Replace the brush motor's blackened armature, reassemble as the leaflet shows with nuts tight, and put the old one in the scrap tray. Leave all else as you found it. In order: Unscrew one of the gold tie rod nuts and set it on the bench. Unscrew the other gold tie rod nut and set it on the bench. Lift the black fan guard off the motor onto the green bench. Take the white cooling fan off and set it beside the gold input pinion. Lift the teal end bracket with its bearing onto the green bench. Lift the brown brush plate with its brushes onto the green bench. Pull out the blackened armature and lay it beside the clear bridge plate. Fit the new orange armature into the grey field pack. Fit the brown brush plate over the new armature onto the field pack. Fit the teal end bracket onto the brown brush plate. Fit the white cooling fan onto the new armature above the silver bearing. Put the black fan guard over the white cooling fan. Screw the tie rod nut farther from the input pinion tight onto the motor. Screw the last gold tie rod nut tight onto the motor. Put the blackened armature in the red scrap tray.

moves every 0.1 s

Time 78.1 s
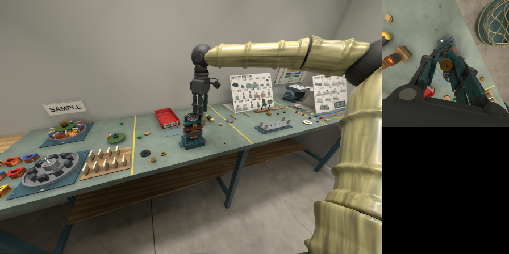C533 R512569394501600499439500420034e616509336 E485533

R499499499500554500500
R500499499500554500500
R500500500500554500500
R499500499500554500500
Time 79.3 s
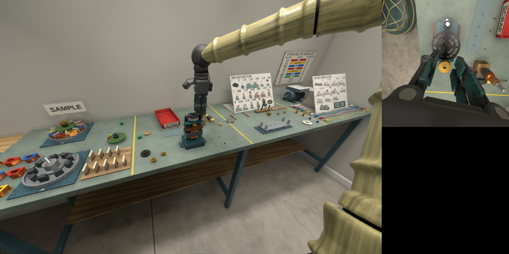C533 R512568394500600499497501600034e598480317 E485533

hold
hold
hold
R499499499501477500466
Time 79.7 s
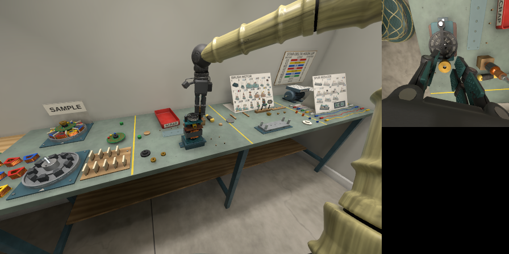C533 R512569394500600499504501600035e597479316 E485533

R500499500500454500500
R501501501500446500500
R500501501500446500500
R500501501500445500500
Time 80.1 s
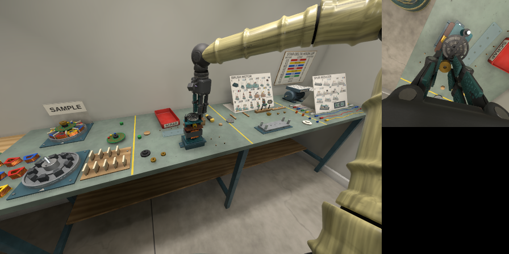C533 R512568394501600499434501575024e606489323 E485533

R500501501500445500500
R500501502500446500500
R499501502500446500500
R499501502500445500500
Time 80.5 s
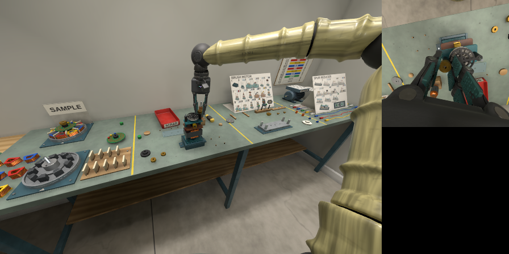C533 R512568394502600499400502502024e612499330 E485533

R499501501500445501500
R498502501500445501500
R498502501500446501500
R497502501500446500500
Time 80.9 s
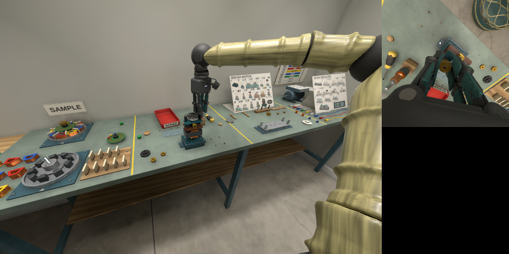C533 R512568394501600499432501427024e616508335 E485533

R497502501500447500500
R498501500500448501500e506520511
R498501500500448501500
R498501500500448500500
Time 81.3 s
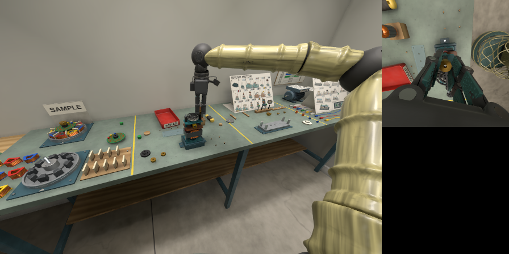C533 R512568394501600500505500400023e618516339 E485533

R497501500500449500500
R497501500499448500500
R497501500499448500500
R497501500500448501500
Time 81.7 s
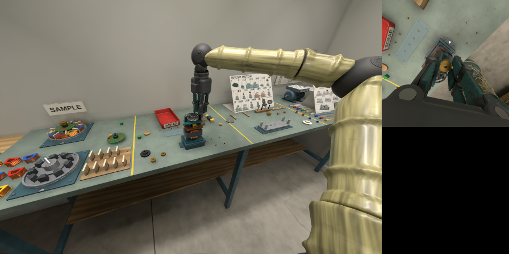C533 R512568394501600500574499433023e619521343 E485533

R498501500500448501500
R498501500500448500500e501517509
R498501500500448500500
R498501500499448500500
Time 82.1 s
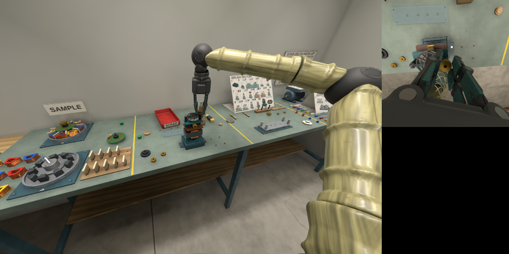C533 R512568395501600500600499506023e620528346 E485533

R498501500499448500500
R498501500500456500500
R498501500500476500500
hold
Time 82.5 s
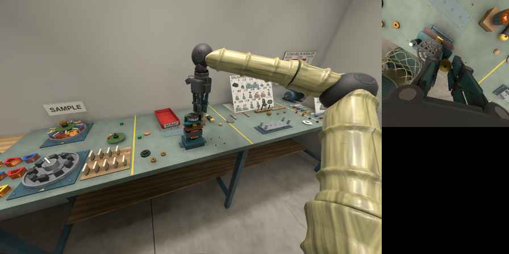C533 R512568395501600500579500562023e620532348 E485533

hold
hold
R499499500
R499497500
R499494500
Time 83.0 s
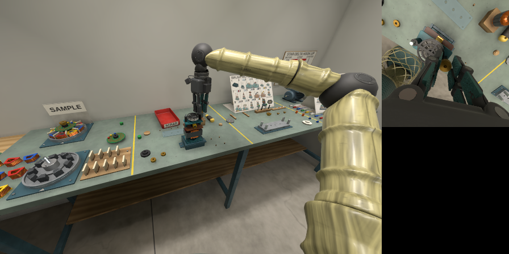C533 R512568395501600499578500562023e620531348 E485533

hold
hold
R499499500
hold
hold
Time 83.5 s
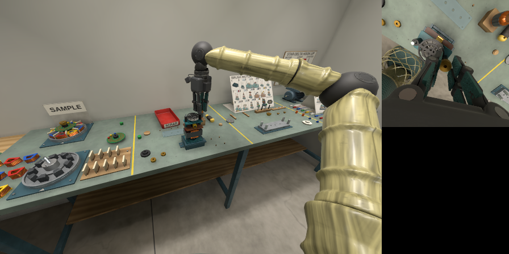C533 R512567395501600499578500562023e620531348 E485533

R500495500
R501489500
R510489502500502500500
R523494504500504500500
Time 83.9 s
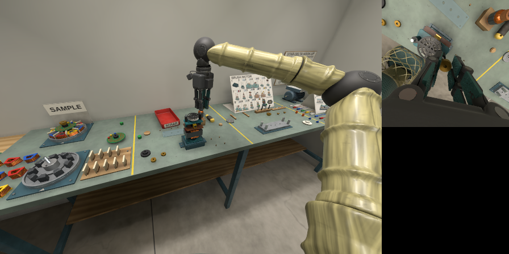C533 R515563395501600500580499561023e621530347 E485533

R536503507500505500500
R544512509500505500500
R545519509500506500500
R545522509500506500500
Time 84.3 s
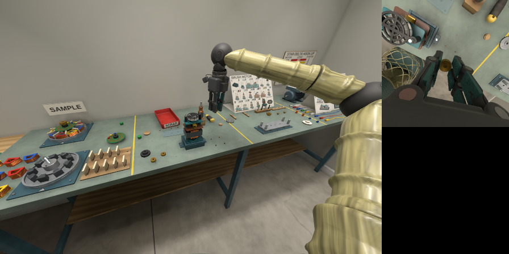C533 R534569399500600500584500554023e633536340 E485533

R543525509500506499500e528524485
R542528508500506499500
R539531508500506499500
R537533507501506500500
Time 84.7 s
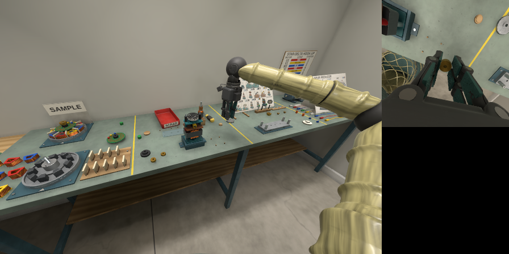C533 R552582403500600500589500546023e645546333 E485533

R535536507501506500500
R532539507500506499500
R526542505500506499500
R519544504500506500500
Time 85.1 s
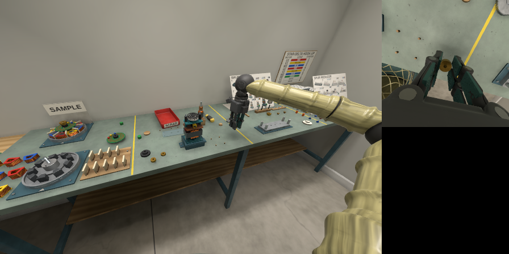C533 R565600406501600500593500537023e653555326 E485533

R512539502500505500500
R505532501
R500523500501501499500
R499514499
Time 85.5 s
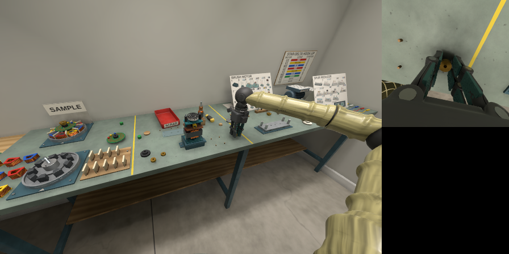C533 R568613406501600500594499534023e655560325 E485533

R499507499
hold
hold
R500500500500500500500
hold
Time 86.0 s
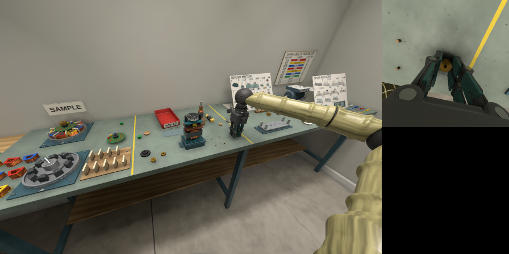C533 R568614407501600501594499534023e656560325 E485533

hold
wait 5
R499500500500500500540
R499500500500500500540
R499502499500500500540
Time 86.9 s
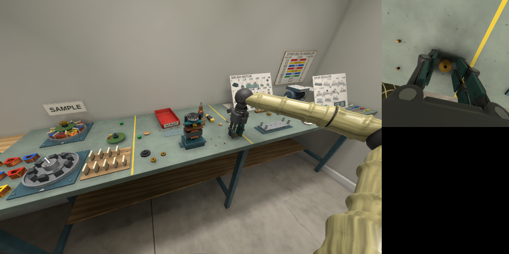C533 R567614407501600500594499534054e656560325 E485533

R499501499499500500540
R499500499500500500540
R499500500500500500500
hold
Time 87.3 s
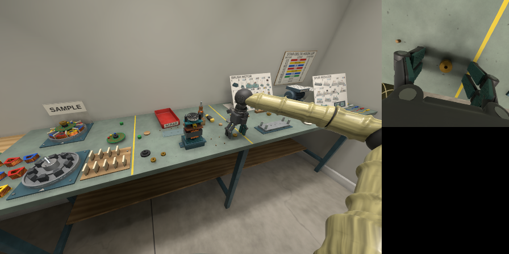C533 R567615406501600500594499534100e655560325 E485533

R500499500
hold
hold
hold
R499493499
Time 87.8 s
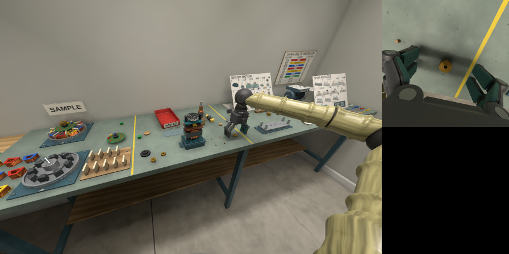C533 R568615406501600500594499534104e655560325 E485533

R499483499
R496470499
R492459498
R486454497
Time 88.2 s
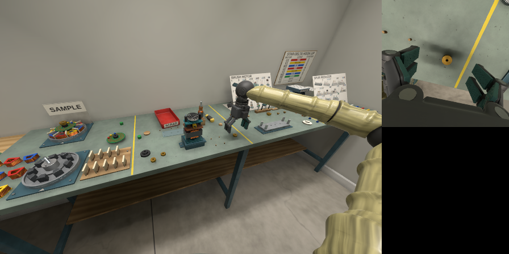C533 R566605406501600500594499533104e654556325 E485533

R480454495
R473456494
R468457493
R465461491e480480515
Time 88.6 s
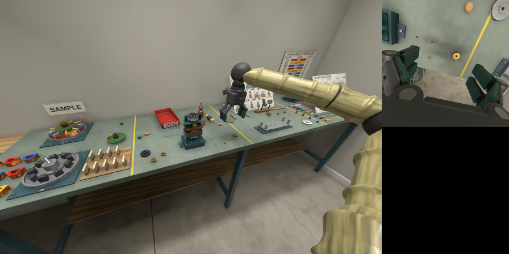C533 R555583404501600500594499533104e647546330 E485533

R462466491
R459470491
R457472490
R455475488
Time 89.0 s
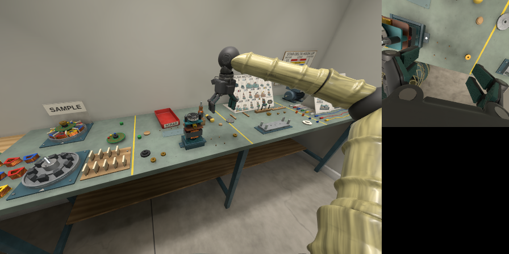C533 R538569399501600500594499533104e637537337 E485533

R453480488500500501500
R451486489
R450491489
R453501489
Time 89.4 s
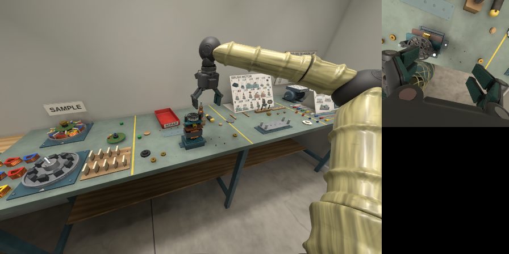C533 R516563394501600500594499533104e623528344 E485533

R458512490e474497516
R471523493
R485531497
R495529499
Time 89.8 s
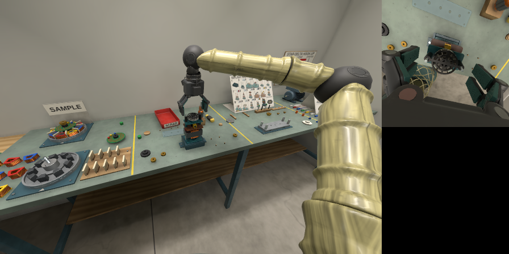C533 R503571391501600500594499533104e615528349 E485533

R499522499
R500512500
hold
hold
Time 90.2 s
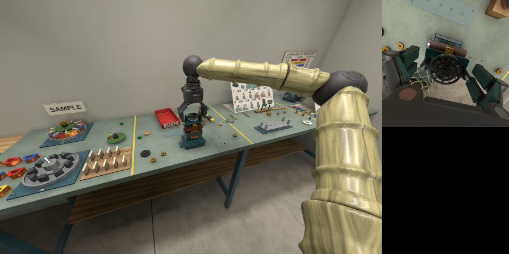C533 R503578391501600500594499533104e615530350 E485533

R499500499500500500475
hold
hold
R500500500
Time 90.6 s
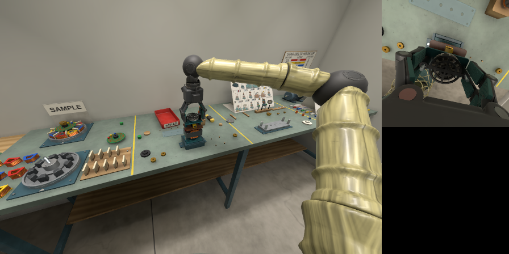C533 R503578391501600500594499533085e615530350 E485533

hold
R499495500
R499486500500500500494
R499477500
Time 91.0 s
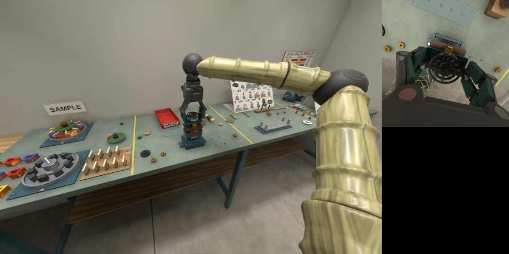C533 R503575391501600500594499533084e615529350 E485533

R500472500
R504472502
R509475505
R522481512
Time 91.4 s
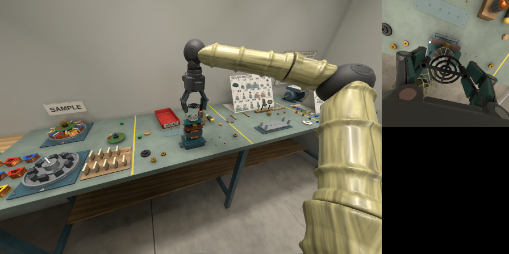C533 R505564392501600500594499533084e615525348 E485533

R536489520
R545499525
R547508526
R545514525
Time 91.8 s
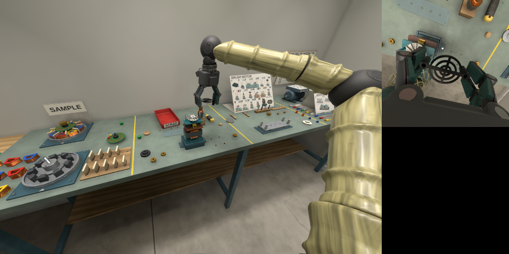C533 R523562403500600500594500533084e625530343 E485533

R543518524
R542524523
R540528522e520523494
R537533520
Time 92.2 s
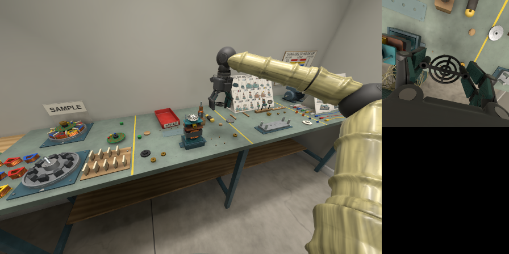C533 R542573413500600500594500533084e634539340 E485533

R533538518
R528542516
R524545514
R517548510
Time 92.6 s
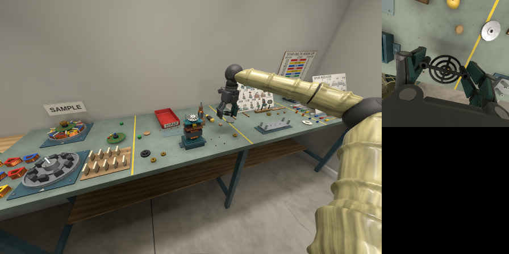C533 R555591420500600499594500534084e641548338 E485533

R512549507
R507545503
R503536501
R500525500
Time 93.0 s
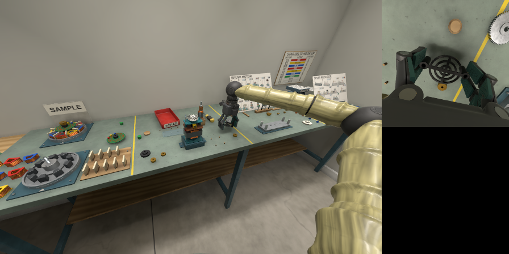C533 R559611422501600500594500534084e643555337 E485533

R499516499
R499508499
hold
hold
R500500500
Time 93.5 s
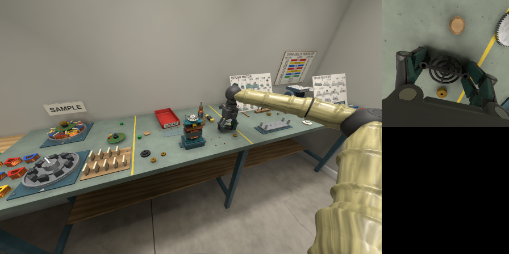C533 R559615422500600500594500534084e644556337 E485533

hold
hold
R499500500
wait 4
R500500500500500500520
hold
R499501499
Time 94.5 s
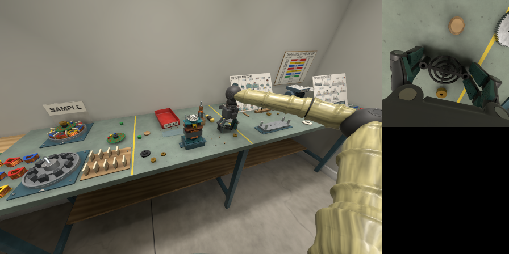C533 R559615423500600500594500533102e644556337 E485533

hold
hold
hold
R500498500
R500491500500502500500
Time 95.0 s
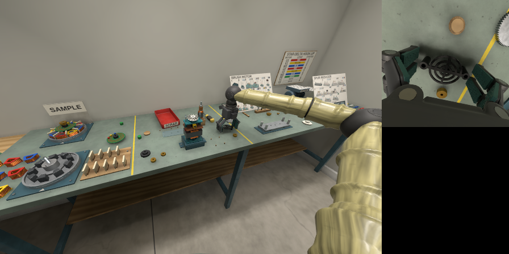C533 R559616422500600500594500533104e644556337 E485533

R498481499500505500500
R493468496500513500500
R486457492500522500500
R477452487500528500500
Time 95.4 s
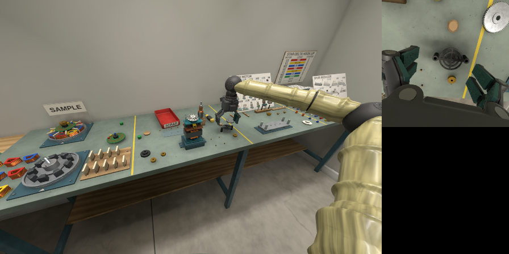C533 R555600420500600500600500508104e642551337 E485533

R469452482500531500500
R462456479500532500500
R458460477500532500500
R455465476499532500500e478476509
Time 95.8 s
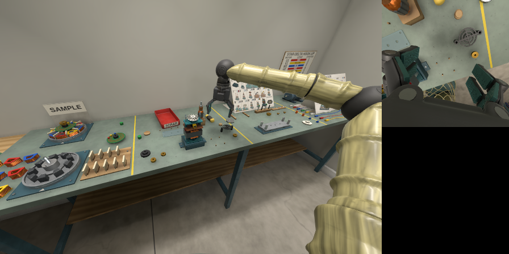C533 R538581411501600501592500460104e635539339 E485533

R453468474499532500500
R451473473500532500500
R450476472500532501500
R451482473499531501500
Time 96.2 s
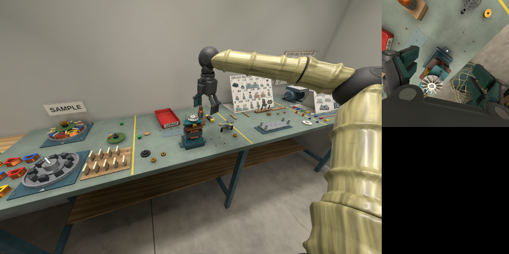C533 R517570399501600501562500421104e624527343 E485533

R454490474499528500500
R464501480500522500500
R477511488500516501500
R490517495500510501500
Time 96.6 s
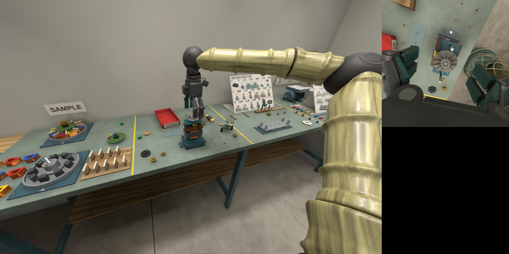C533 R504570392502600500536500407104e614519345 E485533

R497519499
R499512500
R500504500
hold
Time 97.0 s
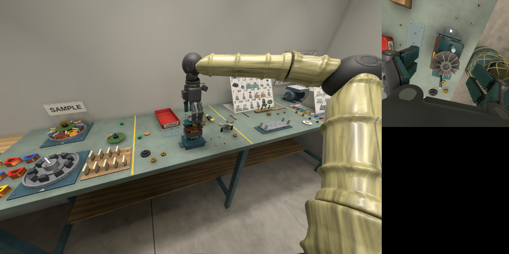C533 R503576391501600500533500406104e614520346 E485533

hold
R500500500500500500460
R500500499500500500460
R500500499500500500460
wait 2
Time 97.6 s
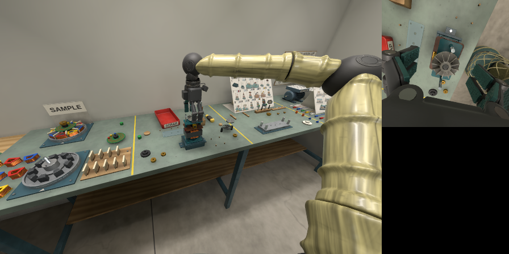C533 R503576391501600500533500406104e614520345 E485533

hold
R499499500500500500460
R499499500500500500481
hold
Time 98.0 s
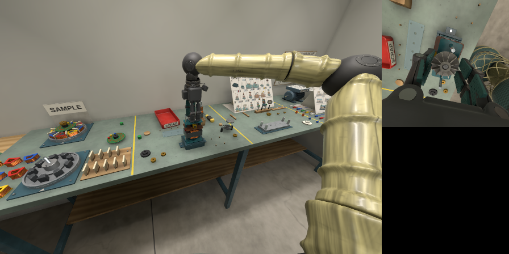C533 R503575391501600500533500406053e614520345 E485533

hold
R500499500500500500493
R500494500500500500504
R500487500
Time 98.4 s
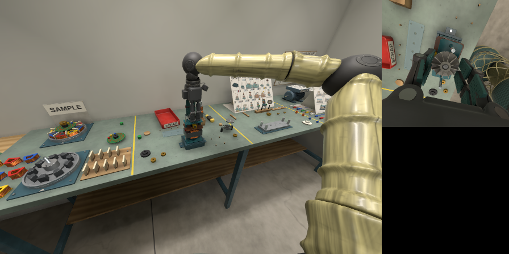C533 R503575391501600500533500406053e614520345 E485533

R498475498500502500500
R496466496500504500500e495489496
R491464490500506500500
R485467484500507500500
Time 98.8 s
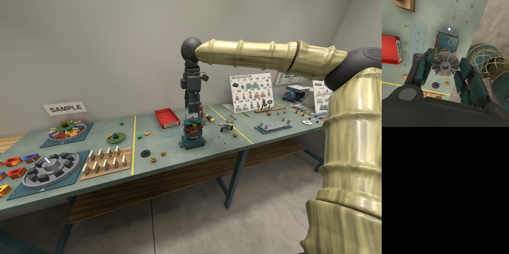C533 R502564390501600500529500404053e612515343 E485533

R477480477500507500500
R472497472500508500500
R472515471500508500500
R474528473499508500500
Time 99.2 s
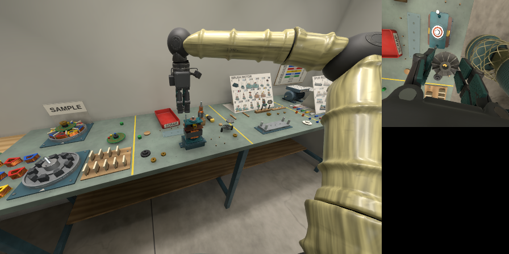C533 R490559378501600501516500401053e605508343 E485533

R478538477499509500500
R481544482500509501500
R485546485500509501500
R488548488500509501500
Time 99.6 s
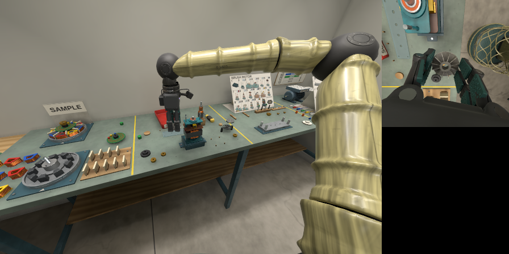C533 R482578369502600500502500400053e599509346 E485533

R491549491500509501500
R494549493500509500500e491513513
R495549495500509500500
R497547498500508500500
